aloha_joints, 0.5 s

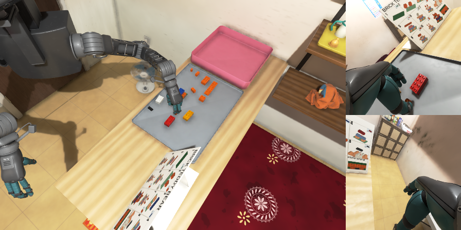R joints 96 15 -82 80 -119 84 -116, 636 10 1011, 0 0 -100, 100 0 0, 96, tips 15 -12 123, 21 106 124, 4 106 125, -13 107 122. L joints -42 42 62 121 60 -77 5, 317 608 860, -1 0 -100, -95 -33 1, 47, tips 15 -17 124, 24 -80 126, 6 -78 125, -10 -40 66. Torso joints 228. Base. Camera 950 423 1781, -53 16 -83, 21 98 5
[-0.732, 0.742, 1.089, 2.119, 1.053, -1.352, 0.096, 0.49, 0.015, -0.017, 0.124, 0.024, -0.080, 0.126, 0.006, -0.078, 0.125, -0.010, -0.040, 0.066, 1.681, 0.269, -1.436, 1.391, -2.076, 1.465, -2.027, 1.00, 0.015, -0.012, 0.123, 0.021, 0.106, 0.124, 0.004, 0.106, 0.125, -0.013, 0.107, 0.122, 0.228, 0.000, 0.000, 0.000]

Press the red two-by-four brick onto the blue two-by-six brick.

[-0.657, 0.854, 0.821, 2.172, 0.671, -1.418, 0.746, 0.54, 0.015, -0.013, 0.124, 0.024, -0.080, 0.126, 0.006, -0.081, 0.125, -0.010, -0.040, 0.066, 1.680, 0.270, -1.436, 1.393, -2.076, 1.464, -2.026, 1.00, 0.015, -0.012, 0.123, 0.021, 0.106, 0.124, 0.004, 0.106, 0.125, -0.013, 0.107, 0.122, 0.228, 0.000, 0.000, 0.000]
